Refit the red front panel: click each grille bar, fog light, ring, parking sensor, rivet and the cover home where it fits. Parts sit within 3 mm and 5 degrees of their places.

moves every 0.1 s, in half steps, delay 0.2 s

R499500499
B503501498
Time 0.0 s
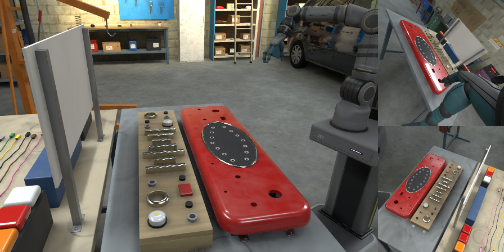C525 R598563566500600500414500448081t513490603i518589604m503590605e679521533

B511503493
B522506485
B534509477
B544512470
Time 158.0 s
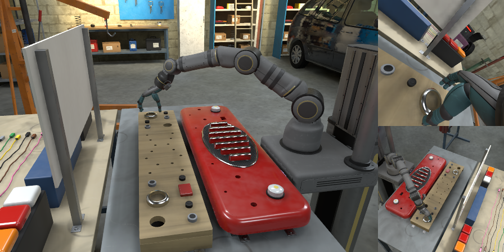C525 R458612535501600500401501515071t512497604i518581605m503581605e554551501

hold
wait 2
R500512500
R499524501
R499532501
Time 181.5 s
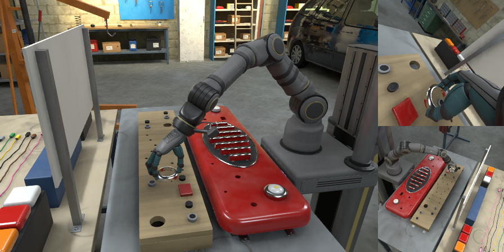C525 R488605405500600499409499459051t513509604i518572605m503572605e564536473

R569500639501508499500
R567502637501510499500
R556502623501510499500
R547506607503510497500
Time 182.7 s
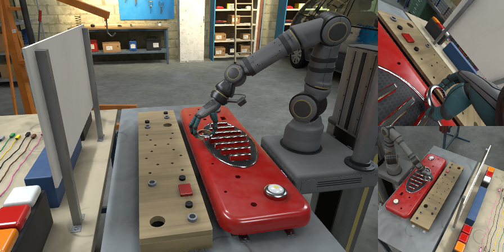C525 R516605467499600500404499472051t513509604i518572605m503572605e610521469

R536502651501512499500
R534502652501512499500
R530502654
R527500653501508499500
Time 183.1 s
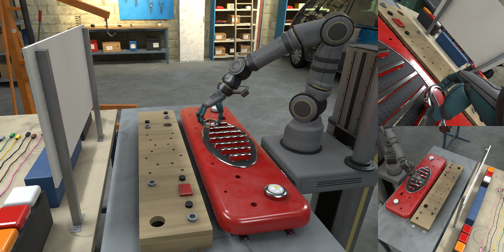C525 R522604490499600500402499479051t513509604i518572605m503572605e610521471

R525500653
R523500652
R523502652
R521502643
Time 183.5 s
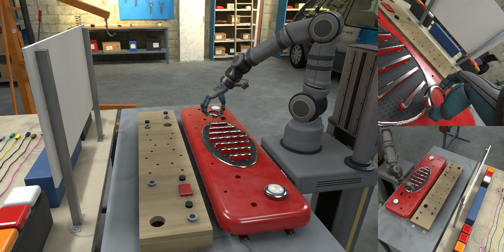C525 R527604511500600500401500483051t513509604i518572605m503572605e606520476

R517504631t500516498
R512508602
R508512570
R505514540
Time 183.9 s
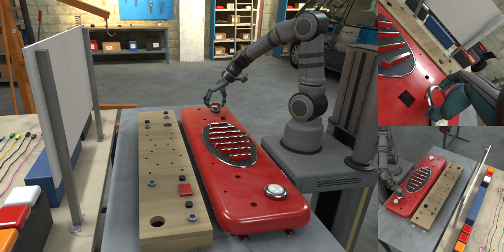C525 R530605535500600500401500483051t513509604i518571605m503572605e598521488

hold
hold
hold
hold
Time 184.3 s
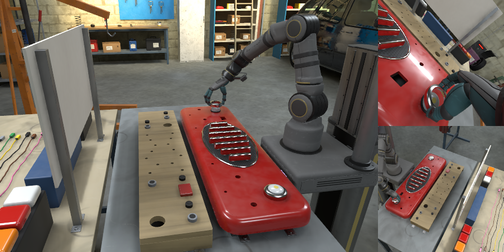C525 R532607544500600500401500483051t512509604i518571605m503572605e595523494

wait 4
R497500497
hold
hold
hold
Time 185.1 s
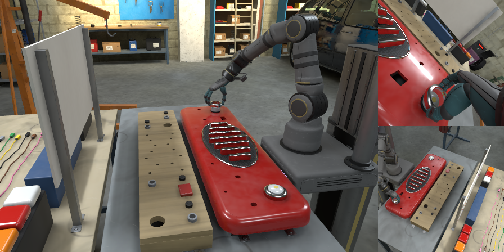C525 R532607544500600500401500483051t512509604i518571605m503572605e595523494

hold
R499504501t501527495i500482498m501490499
R499508501t502534491i500477496m501487498
R499512501t503535491i499477496
R500514500t503536490i499476495m500486497
R500514500t504536490
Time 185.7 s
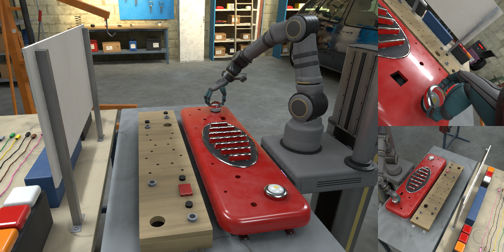C525 R531607544500600500401500483049t511509604i519571605m503572605e595523494

R500516500
R497516500
R497516500
R497516500e503502511
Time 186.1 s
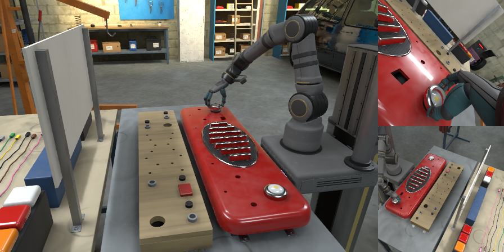C525 R531609544500600500401500483049t512509605i519570605m503571605e595523495

R499516499
R499520499
hold
hold
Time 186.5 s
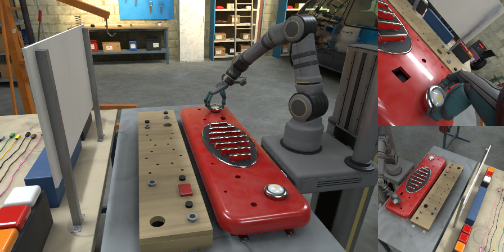C525 R531611544500600501401500484049t512509605i519570605m503571604e595524496

hold
R499506499
R499508499
R499514499t506537489i498477496m501487498
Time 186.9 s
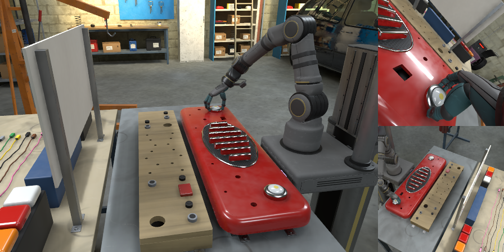C525 R531613544500600500401500484049t511509605i519570605m502571605e594524497

R499518499
R499522499
R497524497
Rt504537490
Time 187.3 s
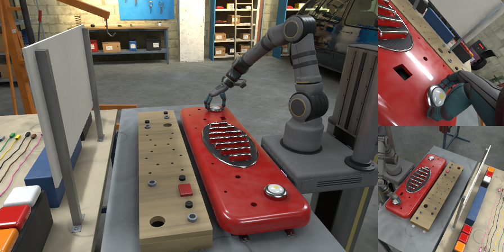C525 R531613544499600500401500483049t512509604i518570605m502571605e594524498

R497522497
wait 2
R497514497t502520497i500488499m501493499
R497506497t500501500i500499500m500499500
R499502499t500499500i500501500m500501500
R499498499t500499500i500502500m500502500
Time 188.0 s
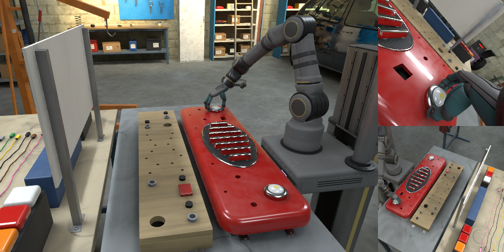C525 R531614544499600501401500484050t511508604i518570605m502571605e594524498

Ri500502500m500503500
R499496499t500499500i500503500m500503500
R499496499t501494499i500506500m501507500
R500492500t502501501i500496501m501497501
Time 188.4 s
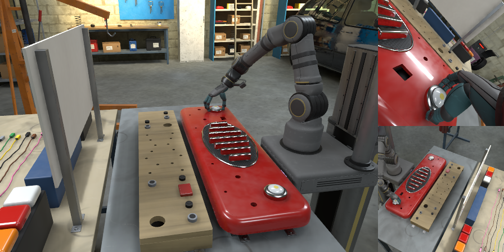C525 R531614544500600500401500483055t511505604i518572605m502573605e594524497

R500478500t502501501i500488501m501490501
R494464500t501501500i500487500m501488500
R468456492500502500500t500501500i500501500m501500500
R435456484500506500500t500510500i500498499m500499499
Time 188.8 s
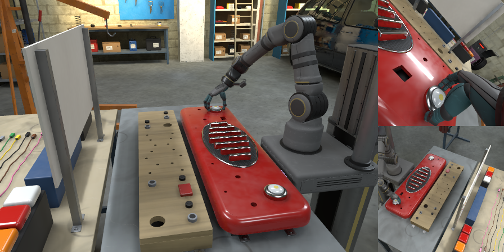C525 R531612544500600500401500483053t513504605i518569606m503570606e595524496

R400470476500514500500t500512499i500497499m500498499
R380484473500520500500t500501500i500497500m500498500
R369494470500526500500t500502500i500496500m500496500
R366498470500530500500t500504500m500496500
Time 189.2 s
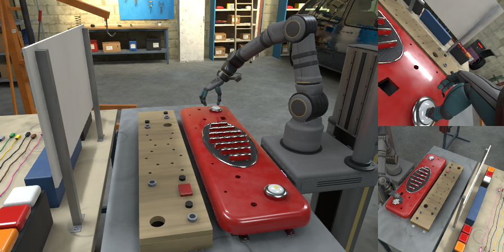C525 R524606542500600500401500486042t513511604i518565605m504567605e594524495

R365500468501532501500t500505500m500495500
R365500468501532501500t500505500
R366502467500528503500t500510499i500493499m500497500
R371508469500522503500t502522494i499485496m500493498
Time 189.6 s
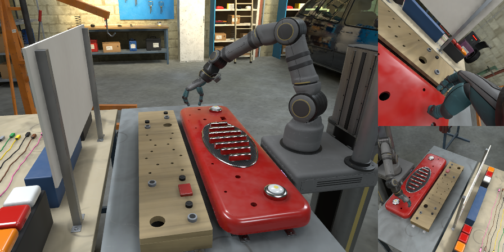C525 R503605538501600500400501501035t513515604i518561605m504563605e586526497

R392524473501516501500t500502500i500499500m500499500
R414536480t499493502i500507502m500502501
R447542487501504501500
R472538494
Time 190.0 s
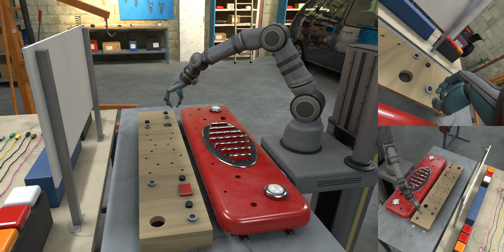C525 R481607533501600500401501515017t513527603i518554604m504558604e571533497

R489524500i500501500
R497512500
hold
R500502500
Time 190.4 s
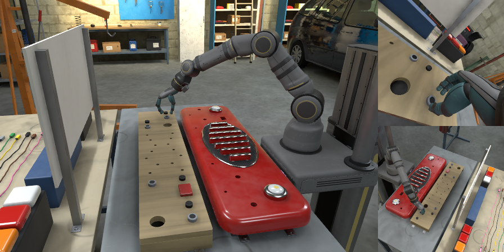C525 R476612531500600500401500516030t512518605i518561606m504561605e567536498

hold
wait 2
R500510500
R501520501
R501528501
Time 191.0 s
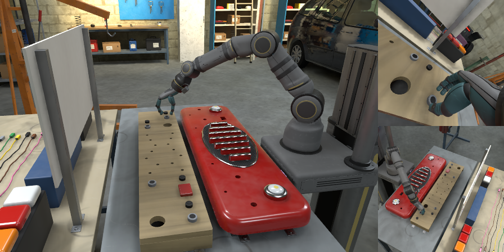C525 R476613531500600500401500516030t512518605i518561606m504561605e567536498

R501526501
R500518500
hold
hold
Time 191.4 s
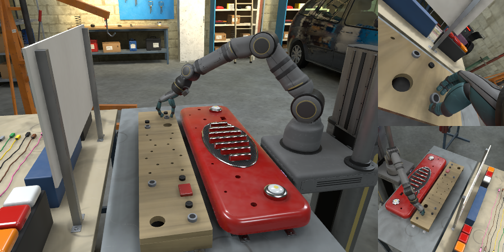C525 R476617532500600500401500516030t512518605i518561606m504561605e566537499

Rt501507500i500494500m500495500
hold
Ri500494500m500495500
Rt500508499i500494500m500495500
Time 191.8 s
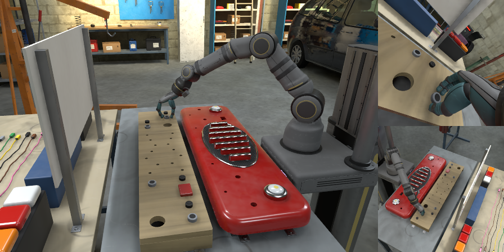C525 R476617532500600500401500516025t512520605i518557606m504557605e566537499

Rt500508499i500494500m500495500
Rt500506499i500499499m500494499
Rt500504499i500498499m500499500
Rt501509498i500493498m500499499
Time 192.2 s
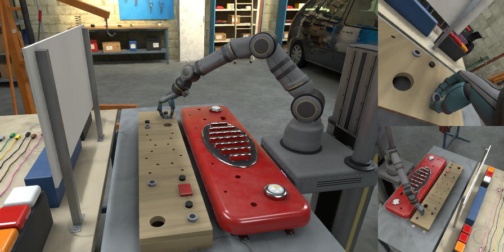C525 R476617532500600500401500516018t512522605i518553606m504553606e566537499

Rt501514496i499490497m500497498
Rt502518495i499488497m500495498
hold
hold
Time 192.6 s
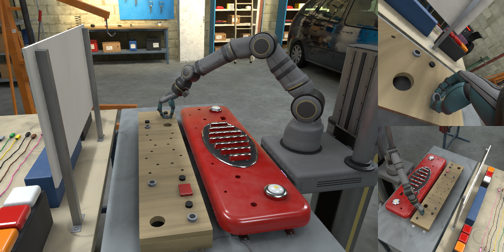C525 R476617532500600500401500516017t512523605i518552606m503552605e566537499

hold
R500494500
R500482500
R500468500
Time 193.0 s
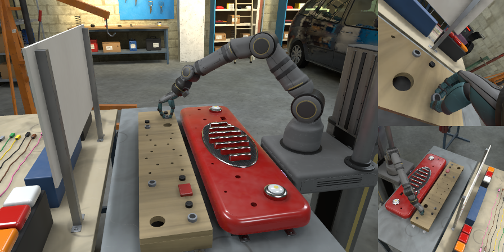C525 R476617532500600500401500516016t512523605i518552606m503552605e566537499

R501456499t501512497i499492497m500497499
R510450496
R526450492500498500500
R556458483500490500500
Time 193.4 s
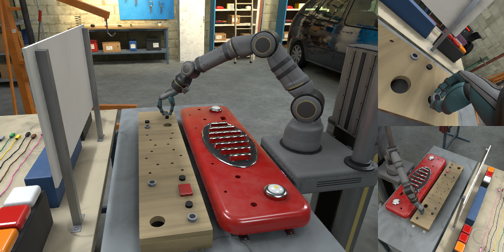C525 R476612532500600500401500516016t512523605i518552606m503552605e567536498

R587470475500478500500
R610482467500468500500
R620492466500460500500t501514496i500491497m501496498
R624498462500458497500t501515496i500490497
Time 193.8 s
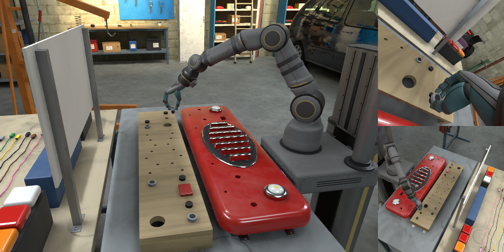C525 R488606528499600500400499508016t512523605i517552606m503552605e578529496

R624500462500462497500t502516495i500489496m501495498
R615500465499472499500
R601500470
R573504478499492499500t502516495
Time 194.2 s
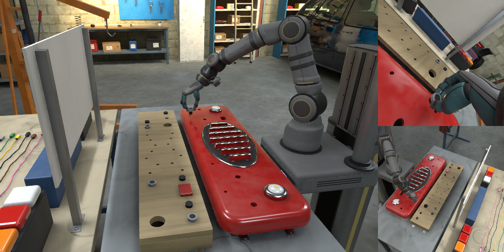C525 R505605523500600501401500489016t512524605i519552606m504552605e589524493

R547506486
R526506492
Rt502512497i499492498m500496499
hold
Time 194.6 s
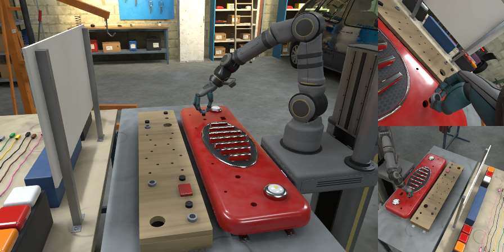C525 R517606519500600500401500484016t512524605i519552605m504552605e597521486

hold
Rm500496498
hold
hold
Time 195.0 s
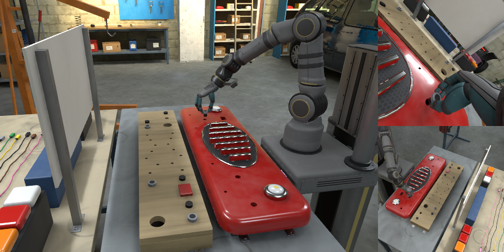C525 R518606519500600500401500484016t512524605i519552606m504553606e598521485

R497502500
R497508500
R496512501
R497514503
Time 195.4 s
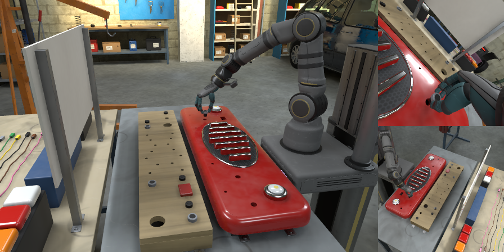C525 R518606519500600500401500484016t512524605i519552606m504552605e598521485

R497514503
R499516501
R500516500
R500516500
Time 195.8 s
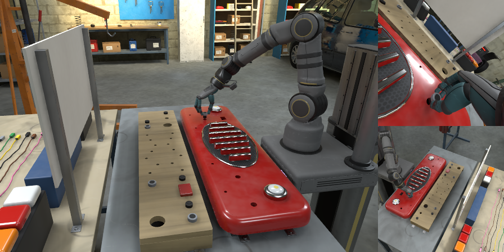C525 R517609519500600500401500484016t512524605i519552606m504552605e596521487

R500514500
R499514501
R497516500
R497516500
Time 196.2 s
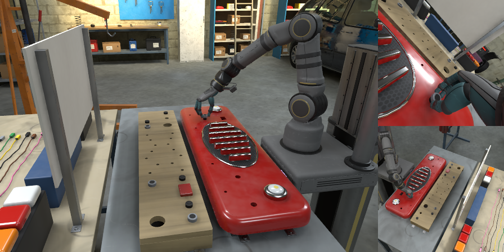C525 R517611519500600500401500484016t512524605i519552606m504552605e596522488

hold
R500506500
hold
hold
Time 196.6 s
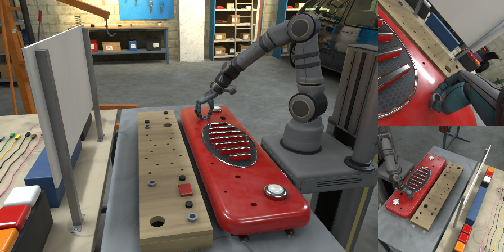C525 R517613519500600500401500484016t512523605i519552606m504552605e595522489

hold
R499502501t501507498i499495498m500498499
R499504501t500501500i500499500m500499500
Rt500499500i500501500m500501500
Rt500499500i500502500m500502500
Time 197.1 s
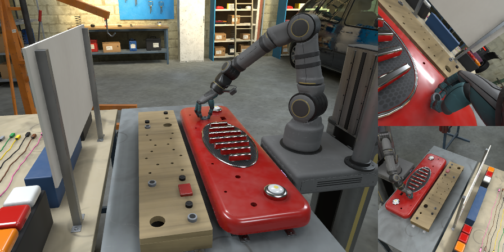C525 R517613519500600500401500484017t512523605i519552606m503552605e595522489

Rt500498500i500502500m500503500
R497500500t500498500i500503500m500503500
R499488499t500496500i500507500m500504500
R497476500i499507499
R489470500t501499499i499504499
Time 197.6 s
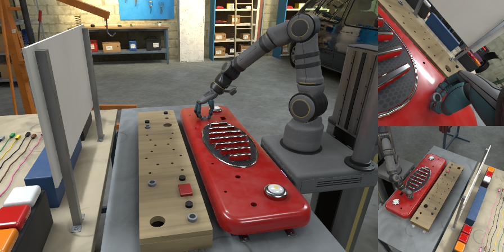C525 R517613519500600500401500484021t512521605i519554606m503555605e595522489

R479474501t501501500i499500500
R470490498t500502500
R469504499i500498500
R476516498i500499500
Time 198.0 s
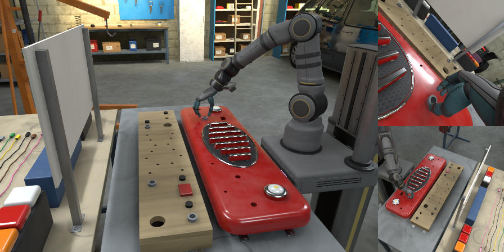C525 R516610519500600500401500484028t513519605i518560605m503558605e595522488

R486520500
R494522500
R499520501
R499522501
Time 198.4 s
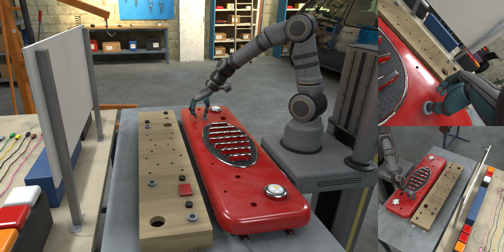C525 R512611519500600500401500484026t512520605i518559605m503558605e593523490

Rt500501500
hold
hold
R496502496t499498500i500502500m500503500
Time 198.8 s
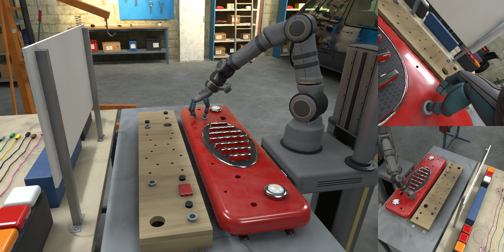C525 R512611519501600501401501484026t513520604i518559605m503558605e592523490

R495486486t499497500
R481478451t499497500i500502500
R471476414
R459482382500498503500
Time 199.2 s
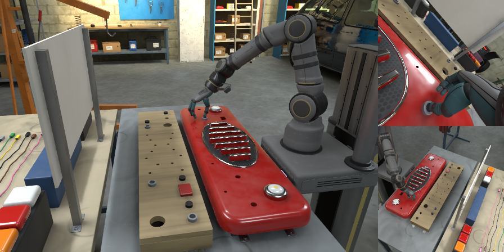C525 R512611518501600500401501484030t512518604i518560605m503561605e593523489

R454492367499496501500
R452496360500494500500
R453498357500492500500t500501500
R453498357500490500500
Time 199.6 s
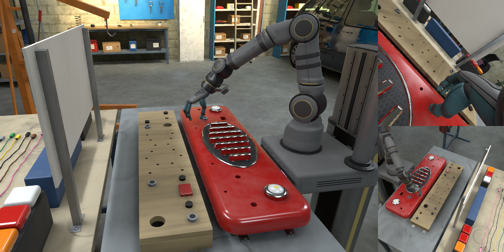C525 R507608503500600500401500483031t512517604i518561605m503561605e594522485

R453500357499490501500
R451500359499488501500
R451500359499488501500
R450500357499488501500
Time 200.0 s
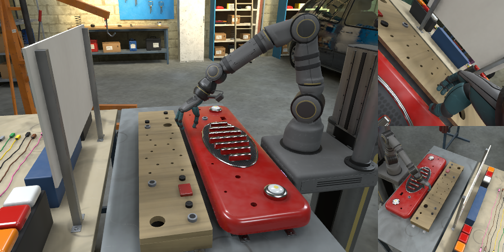C525 R498608478501600500403501478031t512518604i518561605m503561605e590522483

R453500357500488500500
R453500357500488500500
R453500357500490500500
R451500359499492501500
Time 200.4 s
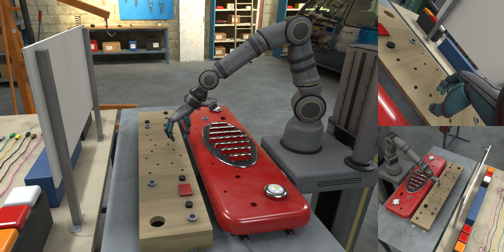C525 R491608458500600500404500472031t512518604i518561605m503561605e583524480

R452500360499492501500
R452500360
R455502363
R458508374
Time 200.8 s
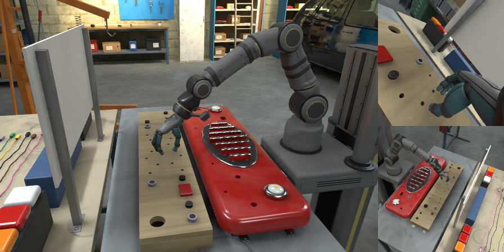C525 R483608436501600500406501467031t512518604i518561605m503561605e574529472

R464516393
R474524426
R486526456
R493520481
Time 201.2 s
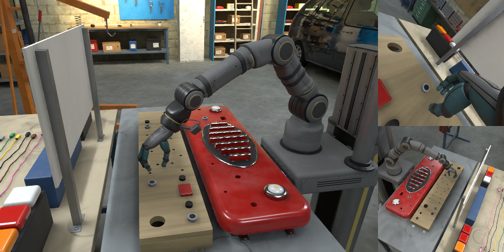C525 R477609415501600500406501465031t512518604i518561605m503561605e565537462

R497512494499498501500
hold
hold
hold
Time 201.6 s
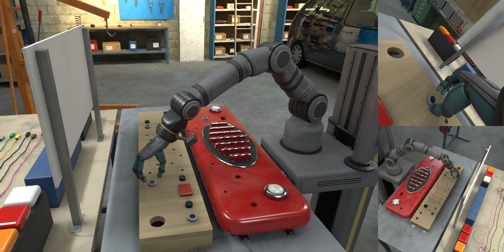C525 R475613409500600500406500465031t512518604i518561605m503561605e563541458

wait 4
R500498503
R501498504
hold
hold
hold
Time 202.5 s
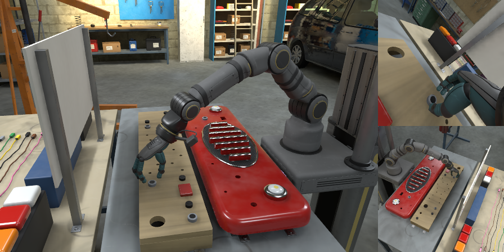C525 R475613409500600500407500464031t512518604i518561605m503561605e563541458

R499510501
R500520503
R500526503
R501524501
R500516500
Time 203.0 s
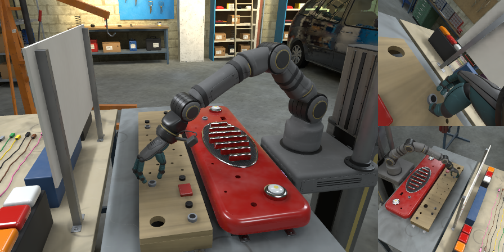C525 R475614409500600500407500464031t512518604i518561605m503561605e562541458

hold
hold
Rt500502500i500497500m500497500
Rt500504500i500495500m500495500
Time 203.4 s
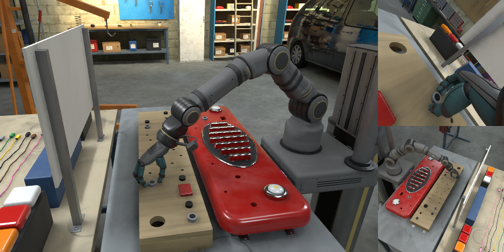C525 R475617409500600500407500464030t512518604i518561605m503561605e562542458

Rm500495500
Rt500504500i500494500m500495500
Rt500504500i500494500m500495500
Ri500493499m500495500
